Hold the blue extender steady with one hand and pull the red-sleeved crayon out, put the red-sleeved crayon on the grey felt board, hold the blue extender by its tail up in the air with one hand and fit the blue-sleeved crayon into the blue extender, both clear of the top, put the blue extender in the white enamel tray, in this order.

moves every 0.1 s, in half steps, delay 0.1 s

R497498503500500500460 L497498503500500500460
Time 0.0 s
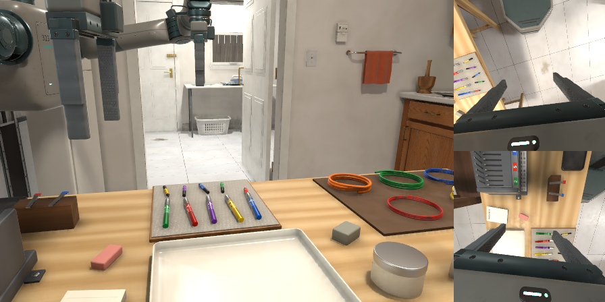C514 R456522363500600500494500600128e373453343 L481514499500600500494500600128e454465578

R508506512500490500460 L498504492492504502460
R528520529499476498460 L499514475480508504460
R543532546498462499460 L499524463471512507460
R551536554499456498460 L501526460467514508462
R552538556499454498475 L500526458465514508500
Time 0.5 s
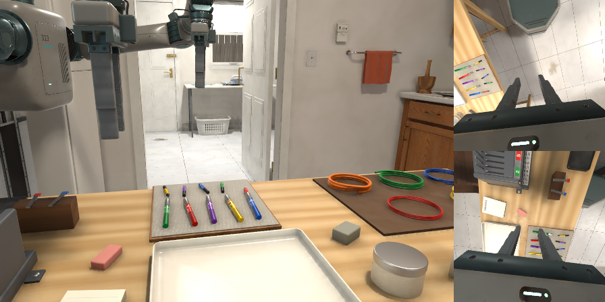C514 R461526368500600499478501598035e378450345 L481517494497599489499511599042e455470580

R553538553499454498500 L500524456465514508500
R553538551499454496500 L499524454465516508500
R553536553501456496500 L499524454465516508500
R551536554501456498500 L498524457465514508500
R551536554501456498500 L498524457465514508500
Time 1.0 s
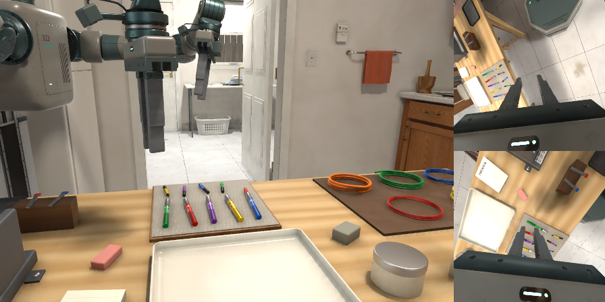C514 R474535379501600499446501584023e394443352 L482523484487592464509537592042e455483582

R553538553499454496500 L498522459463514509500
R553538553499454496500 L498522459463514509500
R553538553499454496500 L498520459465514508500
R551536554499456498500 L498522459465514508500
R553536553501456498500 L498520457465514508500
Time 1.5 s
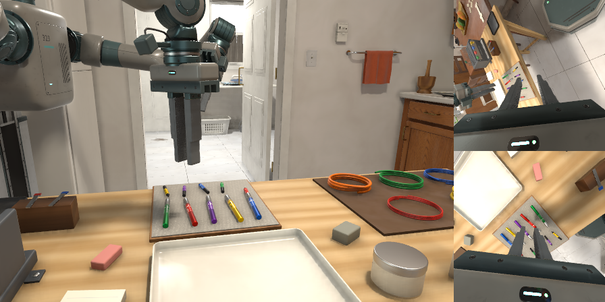C514 R486544390502600499420503560023e410443361 L482529475475578443514561578042e454499582

R551536554501456498500 L498522457465514508500
R551538554499454496500 L498520459465514508500
R551538554499454496500 L497520461465514508500
R553538553499456496500 L497518461465514508500
R553536553499456498500 L497518461465514508500
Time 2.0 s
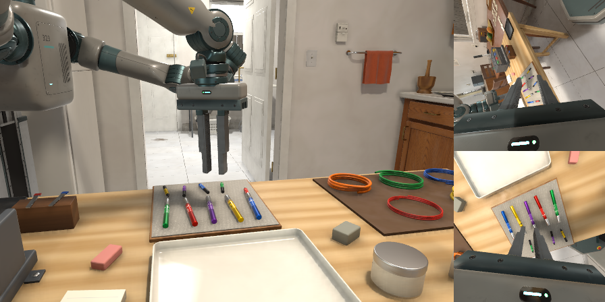C514 R499554403503600499403504526023e427448372 L482534464461556427517582554042e451516574

R553536553499456498500 L497518461465516508500
R551536554499456498500 L497518463465514508500
R548536550501458496500e553530551 L497518463465514508500
R543532546501462496500e552514562 L499516463467514508500e485530406
R533522534499472496500e542502556 L498514471475512505500e484524411
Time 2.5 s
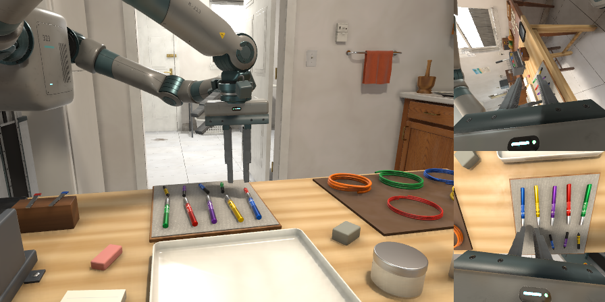C514 R510562413504600500400504496023e438453381 L482538456450534420516594531042e448524563

R516510520499484498500e526500538 L495508485485506505500
hold
L494498502500500500500
hold
R498496501
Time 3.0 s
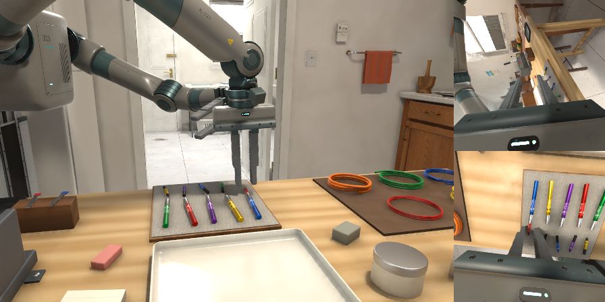C514 R514564416505600501401505486023e442452388 L482540453446525420514597521042e446528553

hold
hold
R497494503 L495496504
L495494504
hold
L497496503
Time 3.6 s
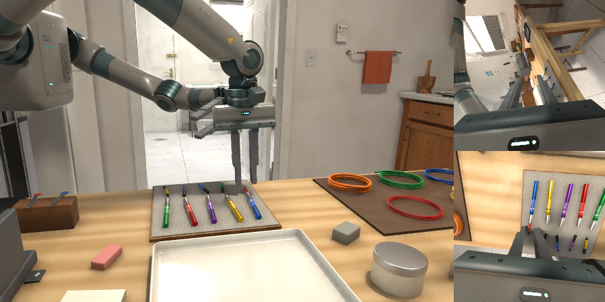C514 R514564416505600501401505486023e442452388 L481540453446526420514597522042e446528553

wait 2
R498508501
R498520501e516508520
R499530502e522504531
R501530502e523502535
R499520502e516502526
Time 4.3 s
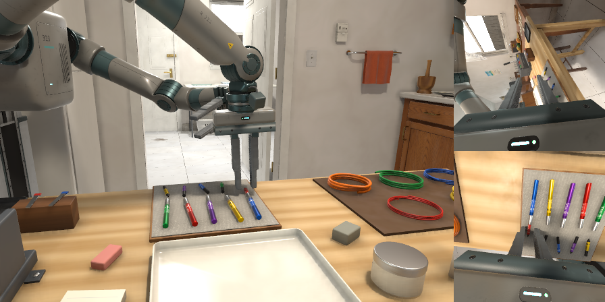C514 R514568416505600501401505486023e444452391 L482539453446526420514597521042e446528553

R498508501
hold
hold
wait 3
R497498503
R495498504
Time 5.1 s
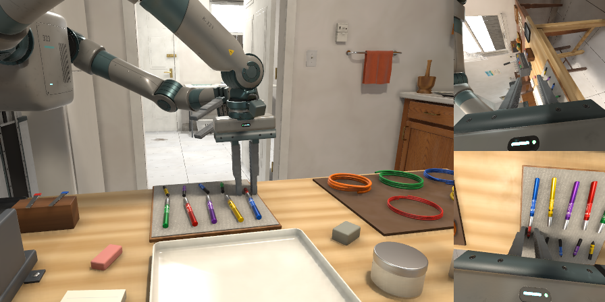C514 R514570416505600501401505486023e445452393 L482540453446526420514597521042e446528553

hold
R497498503
hold
hold
R499496502500500500477
hold
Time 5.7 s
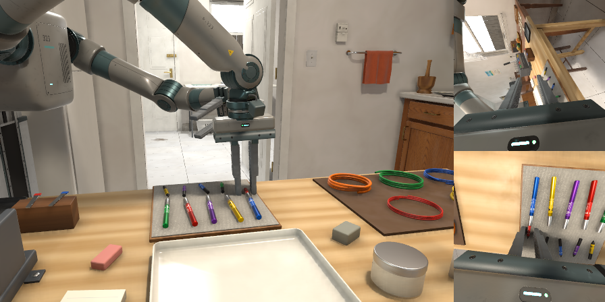C514 R514570417505600501401505486015e445452393 L481540453446526420514597521042e446528553

hold
hold
R489484505499496498500 L496498499
R472460512499492498500 L493500496
R445444525501486496500e464464463 L489500493
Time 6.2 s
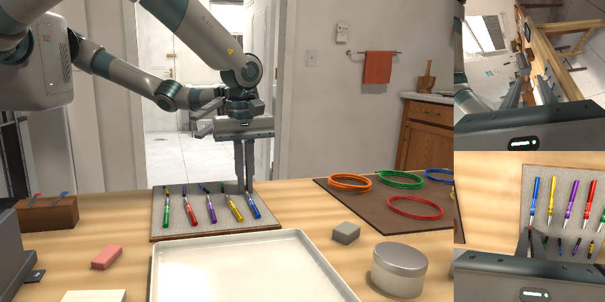C514 R513569417505600501401506485007e445451393 L482540453446526420514597521042e446528553

R414446540503476495500 L487500491
R390456551505470494500 L489500491
R380462559505466494500 L491502490
R378466559505466494500 L491502492
R376466560505464496500e451472462 L491502492
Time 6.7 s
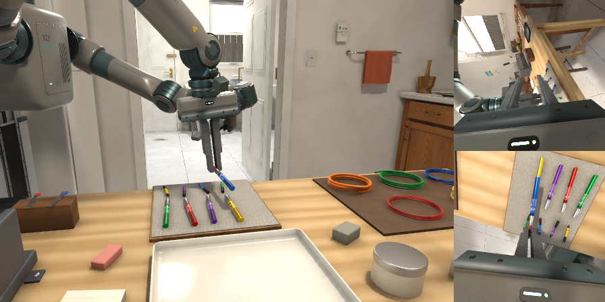C514 R493559427510599505407511466007e434439384 L480541451446526420514597522042e445529552

R376466560505464496500e451488454 L491500490
R376466560507464494500 L490500488
R377466557507466494500 L488500489
R375466558505466494500 L489502491
R385466563505464494500 L489502493
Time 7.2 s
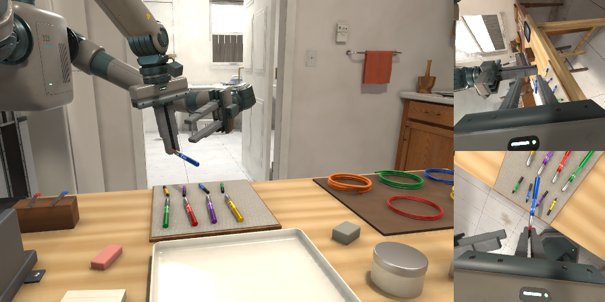C514 R463551441514598512422519440007e420432375 L478541448446526420514597522042e444530551

R404466570505464494500 L491502492
R445466581507462494500e510486520 L491502492
R494464593507460494500e534504530 L491502490
R523470585505466494500e542514529 L492502494
R522482554503478497500e528514519 L495500497
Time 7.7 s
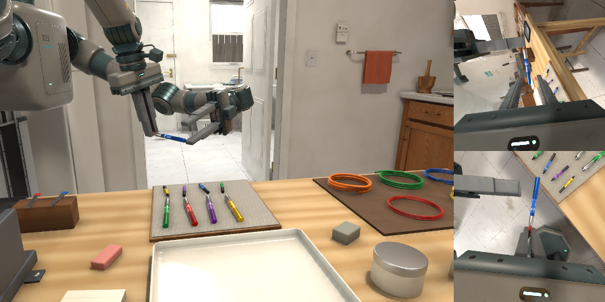C514 R454543459514597520443524421007e423429380 L476542446446526420514597521042e444531550

hold
R500496506
hold
hold
L499498502500500500460
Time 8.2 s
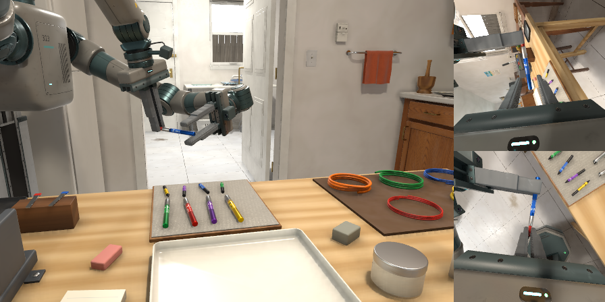C514 R455543462514597522447526420007e424429381 L476542445446526420515597522042e444531550

L499498502500500500460
L496498501500500500460
L496498501500500500488
hold
hold
R493498504 L498498501
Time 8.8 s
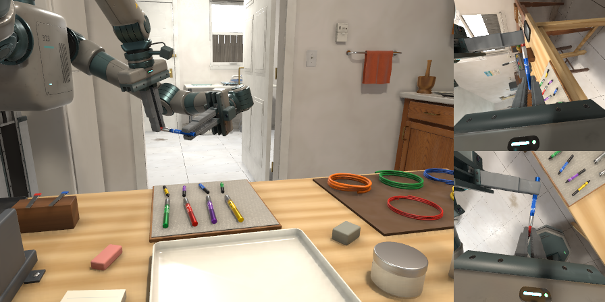C514 R456543462514597522446526419007e424429381 L476542445446526420514597522010e444531550

R484500511500500500500 L502498499499498498500
R468500520
R451500533e516498520 L501498502
R447504512498508501500e510522493 L495496504
R456514465497520505500e486538454 L493496504500502500500
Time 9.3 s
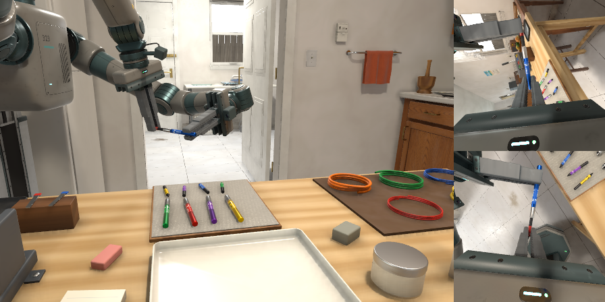C514 R449543465514597521446525420007e426429383 L476542445447526419515597522010e444531550

R487522422496530507500e467544432
R530528405495534510500
R566530407493534511500e483520470 L498498501500500500500
R585532414492534509500
R592530416492534507500
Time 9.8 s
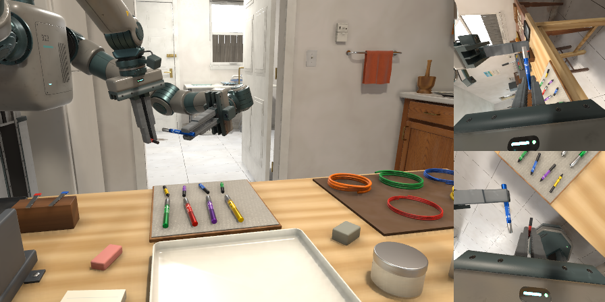C514 R454549448512598516428519433007e420436372 L476542445446526420515596522010e444531549

R593530418492532507500 L497498503
R596530422492532507500
R601532432494532508500
R608532441493534506500
R612532450493534506500
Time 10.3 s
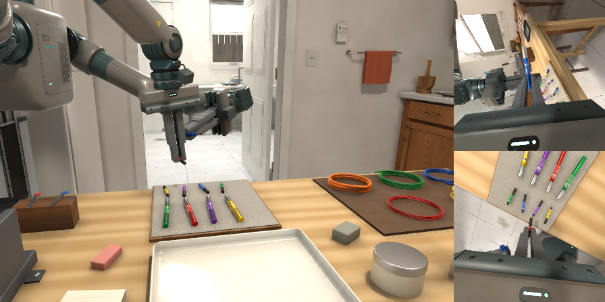C514 R476556431507599508412510453007e423441372 L476542445446526420515597522010e444531550

R614530454492532507500
R614530456492532507500
R610530455493532506500
R606532458493530506500
R584534467495524504500e560534568
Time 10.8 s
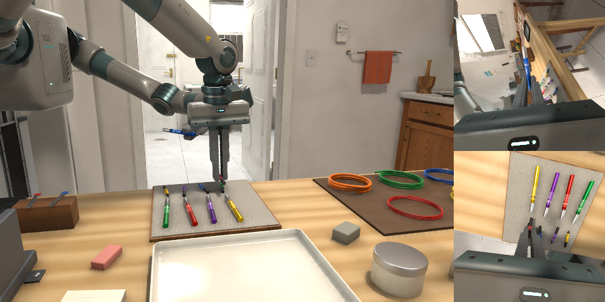C514 R504565418501600502402501479007e439451383 L476542445446526420515597522010e444531550

R555536482496516501500e553512574
R527528492e537496560
R510514499
hold
R498498501
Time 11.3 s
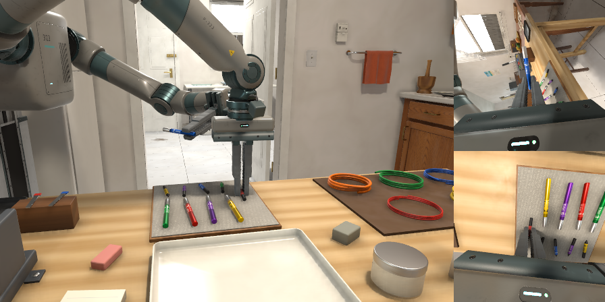C514 R511570415500600500401500486007e445452393 L476542445446526420515597522010e444531550

hold
hold
hold
R497498503500500500515
hold
hold
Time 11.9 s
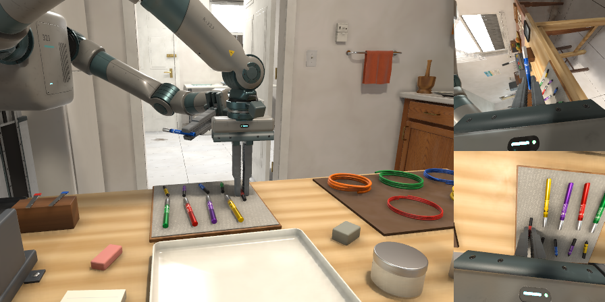C514 R511571415500600500401500485009e446452393 L476542445446526420514597522010e444531550

hold
R496492501
R487472506500496500500e489498484
R472452510500490500500e478482475
R440456524500478500500e470472469
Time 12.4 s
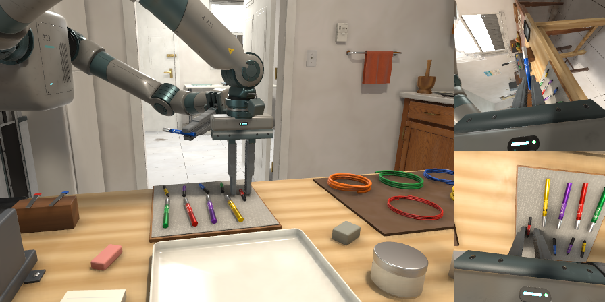C514 R509567416500600500401500483022e443450391 L476543445446526420514597522010e444531550

R410476533498468501500e469466474
R391494541498460501500e470466478
R393500540500460500500e474470483
R423500529501472502500
R461498516501486502500
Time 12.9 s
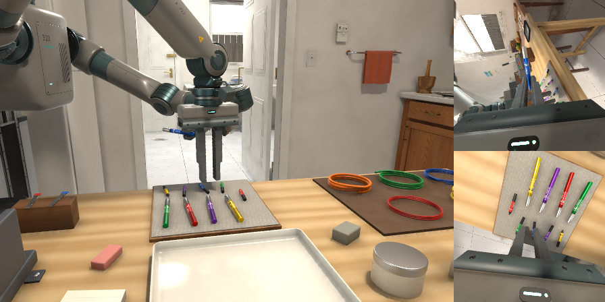C514 R489565423501600499409501458022e436441386 L476542445446526420514597522010e444531550

hold
hold
hold
hold
hold
R496510501 L497498503
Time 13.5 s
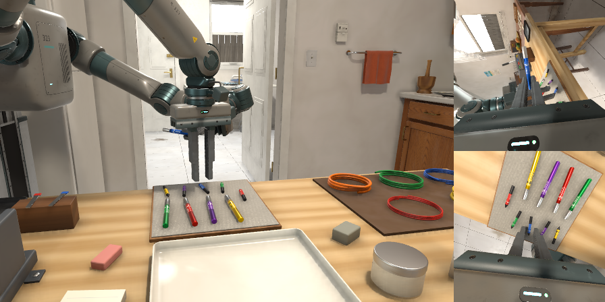C514 R488565424500600500410500456022e436441386 L476542445446526420515597522010e444531550

R496522501
R498530501
R498528501
R498518501
hold
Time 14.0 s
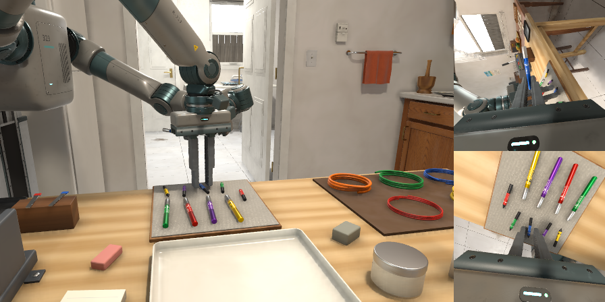C514 R488569424500600500410500456022e438444386 L476542445446526420514597522010e444531550

hold
hold
R496498501500500500478
hold
hold
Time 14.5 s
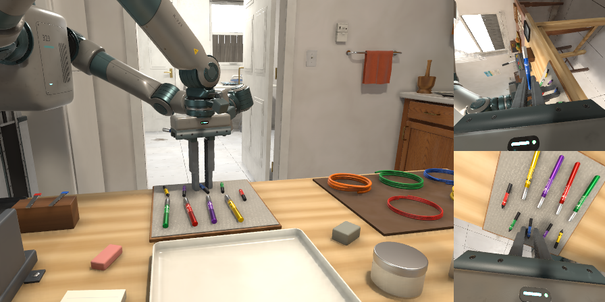C514 R488571424500600500410500456007e438444386 L476542445446526420514597522010e444531550

hold
R497494503
R488474503501494498500
R476452505503486497500
R458444506507476494500
R442450509508468493500
